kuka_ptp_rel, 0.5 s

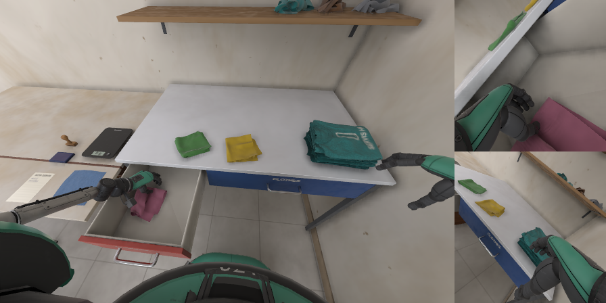R joints 94 125 -99 131 103 -38 -22, 335 -401 1004, 15 11 -98, 93 33 18, 88, tips 15 -5 125, 21 99 125, 4 98 125, -13 99 122, -28 99 105. L joints 15 69 -55 82 135 -9 -78, 413 395 688, 12 -2 -99, -88 46 -12, 32, tips 15 -23 124, 21 -71 125, 4 -70 125, -13 -71 121, -27 -72 109. Torso joints 301. Base. Head 6 46. Camera 109 8 1353, 64 7 -76, 10 -99 -1

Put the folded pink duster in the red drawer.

R: GRIP(88.0)
L: PTP_REL {A1 -5.95, A2 4.41, A3 5.18, A4 5.96, A5 2.24, A6 1.12, A7 -1.99}
L: GRIP(32.4)
